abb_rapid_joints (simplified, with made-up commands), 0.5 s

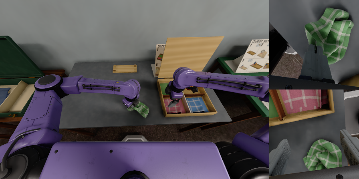R joints 127 62 48 132 -58 -86 -3, 379 -218 198, 0 1 -100, -100 -1 0, 92. L joints 83 27 84 119 -67 -103 -9, 354 20 145, 0 1 -100, 73 -69 -1, 2. Torso joints 808. Base. Head 0 57. Camera 120 -1 710, 54 0 -84, 0 -100 0
T_ROB_R: MoveAbsJ [126.9,61.8,48.2,131.9,-57.6,-86.3,-2.8], v10, fine, tool0;
T_ROB_R: g_MoveTo 91.5;
T_ROB_L: MoveAbsJ [82.7,27.3,84.3,118.7,-67.4,-103.5,-8.9], v10, fine, tool0;
T_ROB_L: g_MoveTo 2.0;
Set_torso [807.8];
Set_base [0.0,0.0,0.0];
Set_head [-0.1,57.4];

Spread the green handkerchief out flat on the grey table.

T_ROB_R: MoveAbsJ [128.4,62.4,47.3,132.1,-56.6,-87.2,-3.2], v20, fine, tool0;
T_ROB_L: MoveAbsJ [94.4,16.0,94.8,102.2,-45.1,-117.5,-32.0], v300, fine, tool0;
T_ROB_L: g_MoveTo 0.0;
Set_torso [806.4];
Set_head [-0.1,57.3];
